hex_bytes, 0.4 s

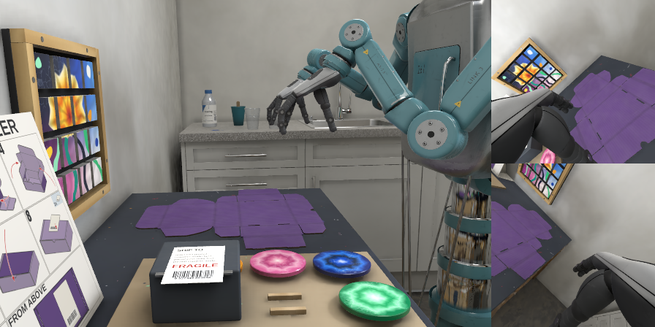R 141 114 1348, 0 100 0, -100 0 -7, 96, tips 15 -12 123, 21 106 124, 4 106 125. L 142 97 951, 0 100 0, 100 0 7, 96, tips 15 12 123, 21 -106 124, 4 -106 125. Base. Camera 322, 0 18 98, 100 2 0

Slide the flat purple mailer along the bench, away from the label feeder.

8008008008008008000008008008008008008008008008008008008008008008000008008008008008008008008008008314A58CE
